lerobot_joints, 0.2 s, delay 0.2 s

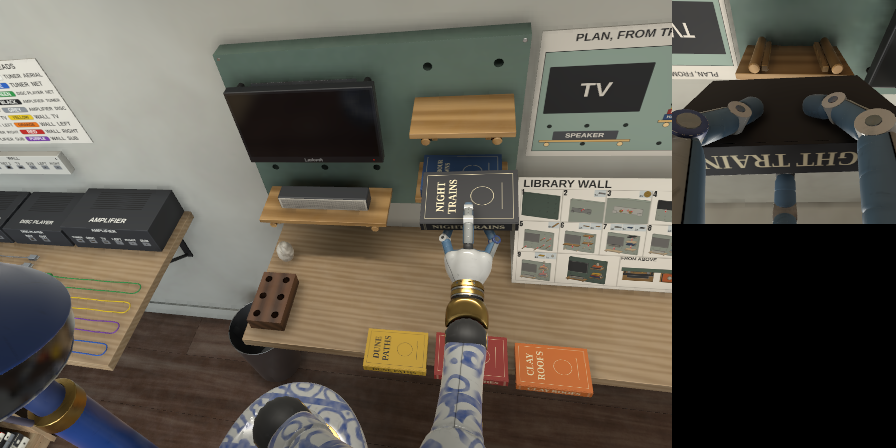R joints 124 60 86 127 -72 -34 -56, 479 -308 452, 97 1 23, -12 87 47, 37, tips 0 -28 147, 25 12 147, -20 13 145. Torso joints 486. Base. Camera -195 -310 1186, 63 27 -73, 20 -96 -18
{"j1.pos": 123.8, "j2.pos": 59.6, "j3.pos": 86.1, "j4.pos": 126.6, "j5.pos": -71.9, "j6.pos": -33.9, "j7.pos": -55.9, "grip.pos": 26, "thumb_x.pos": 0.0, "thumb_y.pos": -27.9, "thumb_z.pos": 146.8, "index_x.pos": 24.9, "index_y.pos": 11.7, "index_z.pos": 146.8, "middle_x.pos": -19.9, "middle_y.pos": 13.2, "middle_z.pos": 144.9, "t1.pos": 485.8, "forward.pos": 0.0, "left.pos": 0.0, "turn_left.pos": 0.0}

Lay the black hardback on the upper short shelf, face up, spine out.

{"j1.pos": 118.7, "j2.pos": 51.0, "j3.pos": 92.9, "j4.pos": 120.7, "j5.pos": -59.2, "j6.pos": -30.7, "j7.pos": -55.9, "grip.pos": 16, "thumb_x.pos": 0.0, "thumb_y.pos": -23.6, "thumb_z.pos": 145.6, "index_x.pos": 16.2, "index_y.pos": 17.7, "index_z.pos": 145.7, "middle_x.pos": -6.5, "middle_y.pos": 4.2, "middle_z.pos": 137.9, "t1.pos": 485.8, "forward.pos": 0.0, "left.pos": 0.0, "turn_left.pos": 0.0}
